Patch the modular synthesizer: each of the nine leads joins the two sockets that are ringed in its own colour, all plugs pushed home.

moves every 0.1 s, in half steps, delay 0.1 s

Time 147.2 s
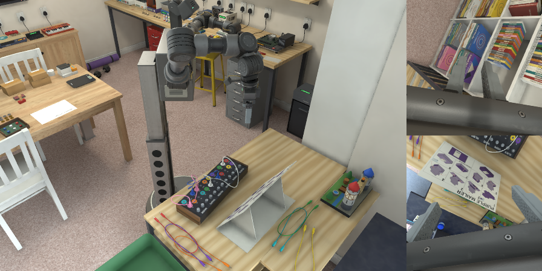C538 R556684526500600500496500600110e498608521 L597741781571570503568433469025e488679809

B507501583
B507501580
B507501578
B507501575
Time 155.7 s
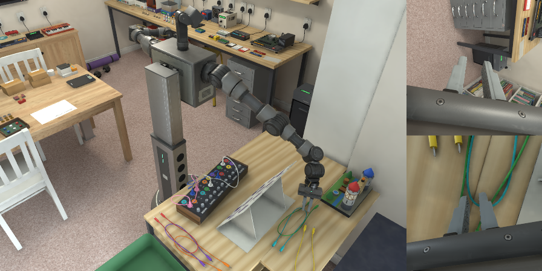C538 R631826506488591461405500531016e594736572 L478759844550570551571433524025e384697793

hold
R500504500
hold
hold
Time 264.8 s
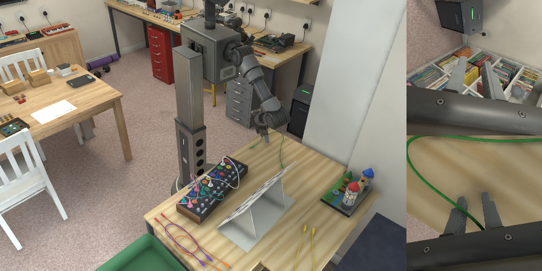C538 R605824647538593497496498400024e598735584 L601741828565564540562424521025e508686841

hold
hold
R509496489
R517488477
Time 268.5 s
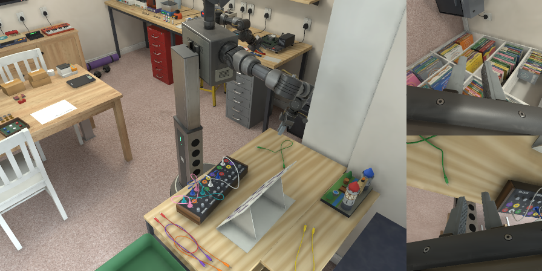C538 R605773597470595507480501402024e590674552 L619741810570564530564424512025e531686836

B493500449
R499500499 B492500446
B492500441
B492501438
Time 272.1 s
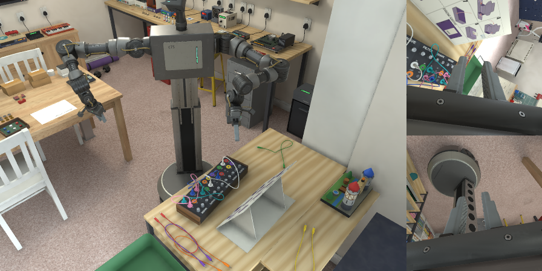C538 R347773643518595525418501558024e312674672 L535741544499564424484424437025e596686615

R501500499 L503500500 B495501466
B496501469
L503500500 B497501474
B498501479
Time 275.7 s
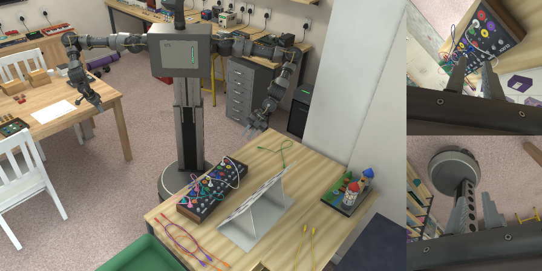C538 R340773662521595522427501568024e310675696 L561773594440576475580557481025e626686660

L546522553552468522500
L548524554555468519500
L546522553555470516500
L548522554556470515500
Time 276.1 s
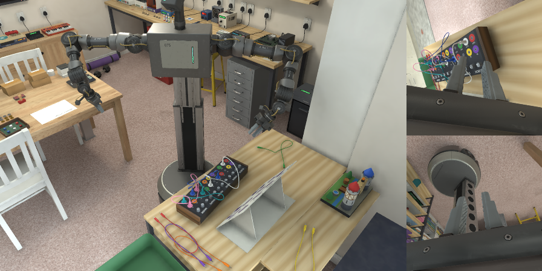C538 R340773662521595522427501568024e310675696 L571778605433573489570568523025e626686663

L546524553555472513500
L545528551558472510500
L543532550559472509500
L541538547559474506500
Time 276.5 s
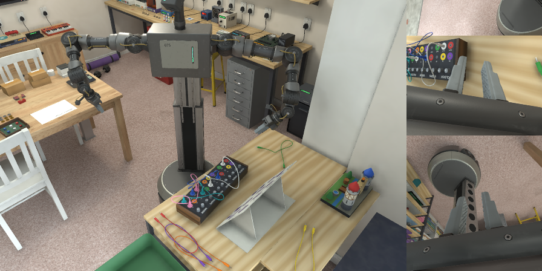C538 R340773662521595522427501568024e310674696 L581783616427568503554555563025e626689660

L538544544559474503500e480538460
L536554543559476500500e472550443
L534566540558478499500e458568432
L528580534551482498500e443586422
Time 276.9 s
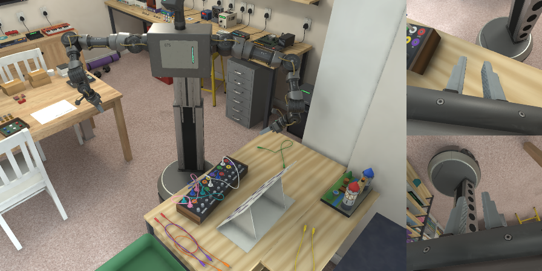C538 R340773662521595522427501568024e310674696 L590795626423561519537519591025e620700649

L522586526540486497500e430594426
L514580517523492497500
L507570510
L504554507501502499500
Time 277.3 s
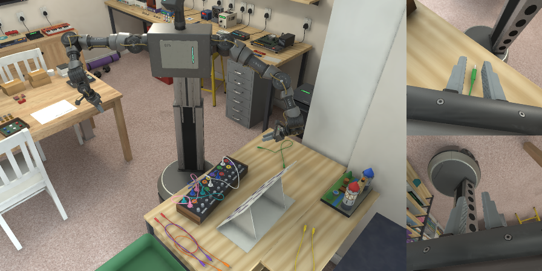C538 R340773662521595522427501568024e310674696 L593809630422557524530500595025e607718638

L501538504
L501520501
L500508500
hold
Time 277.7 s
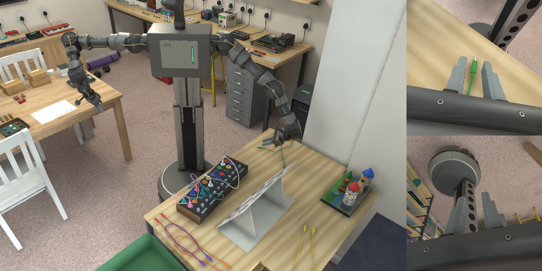C538 R340773662521595522427501568024e310674696 L593816630422557525531500595025e602724637

hold
hold
L496508504
L491518508
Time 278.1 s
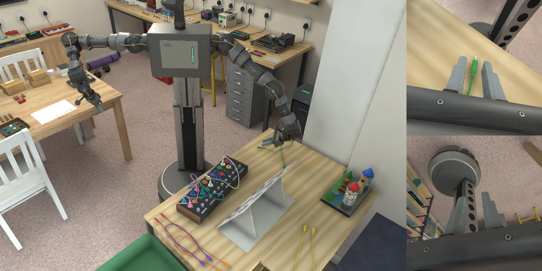C538 R340773662521595522427501568024e310675696 L593816631422557525531500595025e602724637

L484526513500502500500
L483532514500504500500
L486532511
L493528507
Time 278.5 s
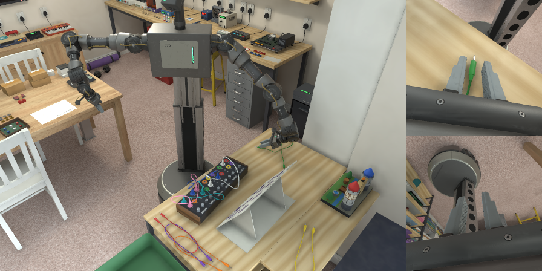C538 R340773662521595522427501568024e310675696 L590823633422557527532500595025e599729638

L497522503
L499518501500500500475
L500512500
hold
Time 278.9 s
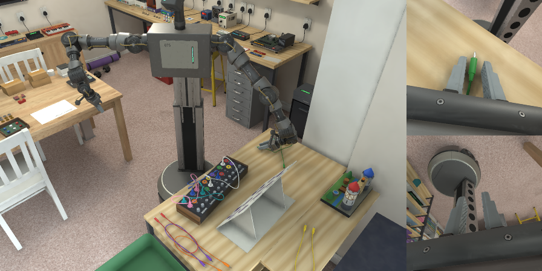C538 R340773662521595522427501568024e310675696 L589826633422557527532500595011e595734639

hold
hold
hold
L501486501
L500468500
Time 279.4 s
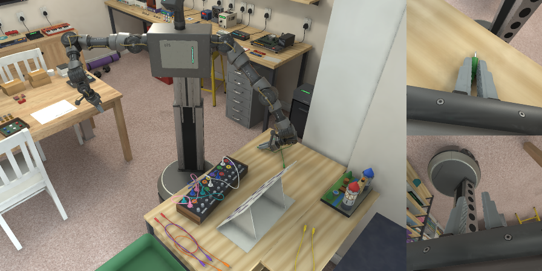C538 R340773662521595522427501568024e310675696 L590826633422557527532500595010e596733638

L499440499499502499500
L494420503496504501500
L487406507486514503500
L480400511476526501500e584402568
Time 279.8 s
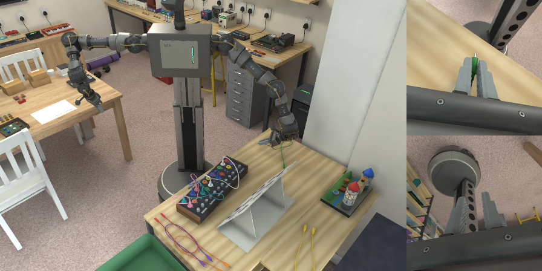C538 R340773662521595522427501568024e310675696 L589813634423558527534502594010e611716643

L474404508463536500500e574406575
L467414501455542500500
L458424488449542500500
L448434476446540500500
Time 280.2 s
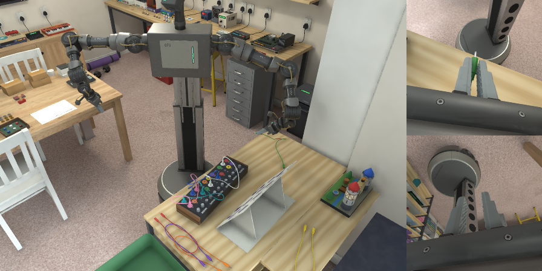C538 R340773663521595522427501568024e310675696 L582793634433568528561529574010e623697657

L435442460443538500500
L425446447442534498500
L414456433442530495500
L406468419442526495500
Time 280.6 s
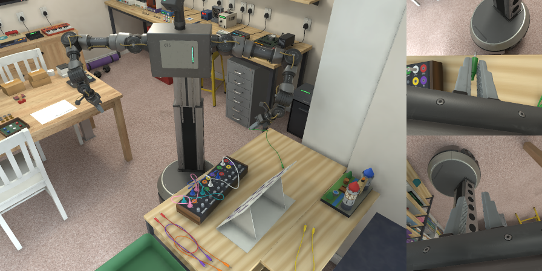C538 R340773662521595522427501568024e310675696 L569783626439578516575549544010e626689661

L400480407442522495500
L403490402442518493500
L416500392445514490500
L430506381446510488500
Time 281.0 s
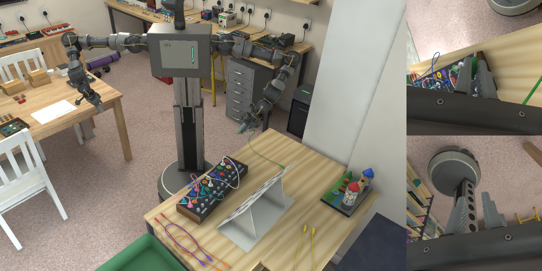C538 R340773662521595522427501568024e310675696 L547779603445583488583555505010e622696654

L447508367445504487500e466548446
L466510363446500485500e465544450
L480512357449494483500e464546454
L494514357452490480500
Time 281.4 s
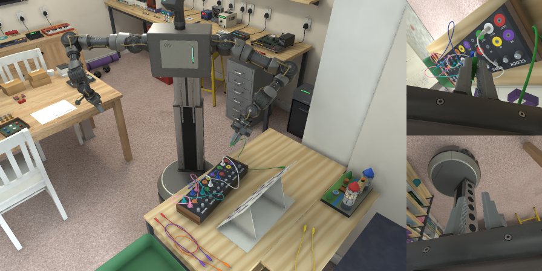C538 R340773662521595522427501568024e310674696 L539781578452579462588546486010e615706643

L511516357452482477500
L526518359456476476500
L523518387465466473500
L510516422472456469500e441558463
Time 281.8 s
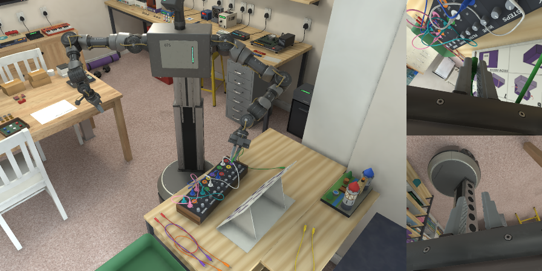C538 R340773662521595522427501568024e310674696 L541784547475568431596524489010e605717635

L492518494489448469500
L478518566507446473500
L472518597517454483500
L474516590520470492500
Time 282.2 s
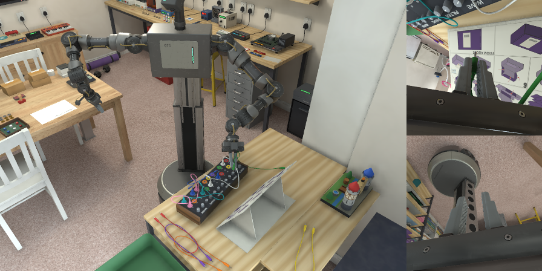C538 R340773662521595522427501568024e310675696 L538787551510568427598507519010e594730632

L478518578521480499500
L481524572520482500500
L468538573521484502500e407604586
L449548573521488502500
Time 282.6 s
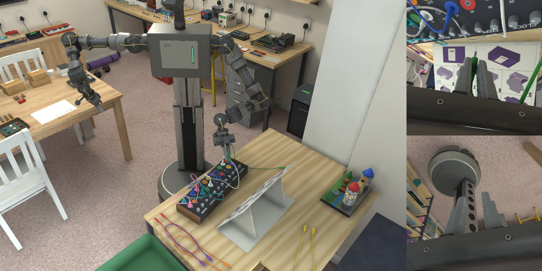C538 R340772662521595522427501568024e310674696 L533790567520577440594502534010e577754649

L446556553514492500500
L459554527
L480548508
L491540503
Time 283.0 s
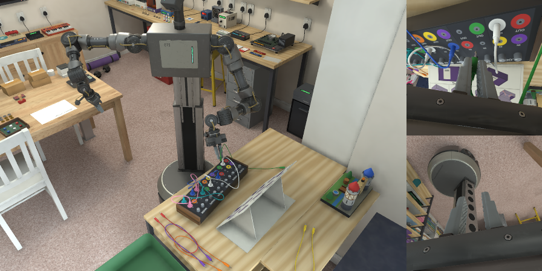C538 R340773663522595522427501568024e310675696 L523800576523581447592499539010e574754646

L499522501
hold
L500500503501500501500
hold
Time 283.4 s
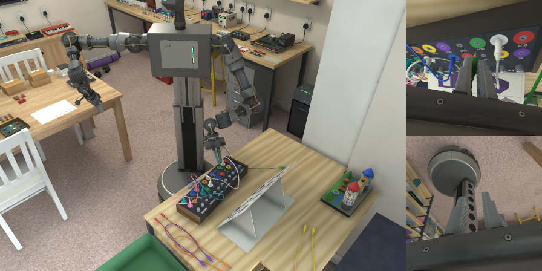C538 R340773662521595522427501568024e310674696 L523804576522582447592500539010e575753644

hold
hold
hold
L500508500
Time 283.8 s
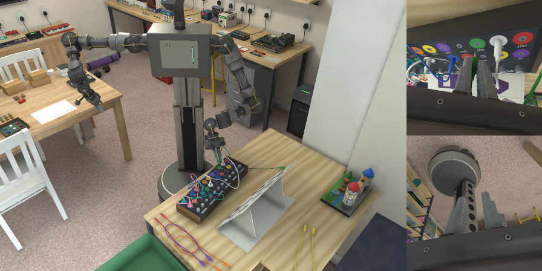C538 R340773662521595522427501568024e310674696 L523804576522582448592500539010e574753644

L501516501
L501516501
L501514501
L501512499
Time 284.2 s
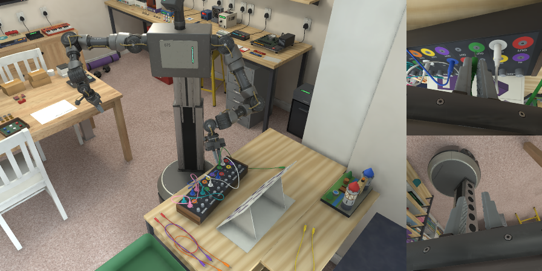C538 R340773662521595522427501568024e310674696 L523807577522582447592500539010e576751642

L500510500
L499510501
L500508500
hold
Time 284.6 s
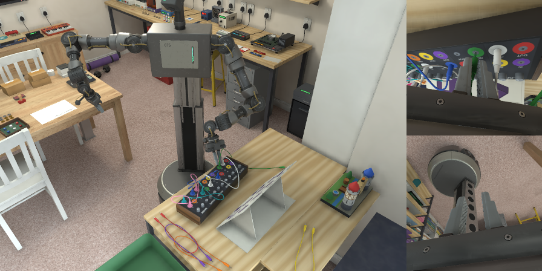C538 R340773662521595522427501568024e310674696 L523809576522582447592500539010e576749640

L501504501501500499500
hold
hold
hold
